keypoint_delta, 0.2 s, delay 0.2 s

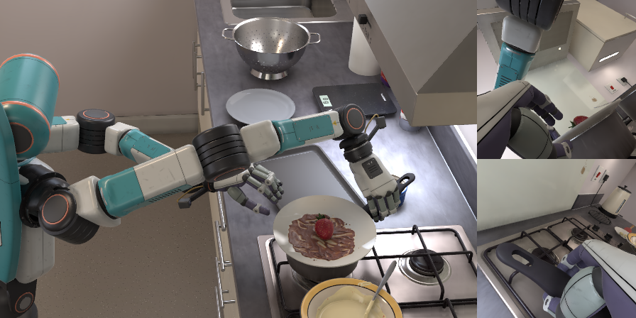R 364 1140 1391, 24 96 11, 45 -1 -89, 14, tips 18 34 118, 22 64 122, 4 63 121, -13 69 118, -29 74 108. L 96 1110 1354, 79 44 -43, -38 90 21, 31, tips 15 -25 122, 21 -71 123, 4 -71 123, -12 -71 120, -28 -74 108. Camera 1243, 2 59 81, 100 -3 0

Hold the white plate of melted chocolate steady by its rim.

R499504501499498507502499498t500499500i499502500m500501500r500501500l500502500 L499500499498503502501495500t500500500i500500500m500500500r500500500l500499500
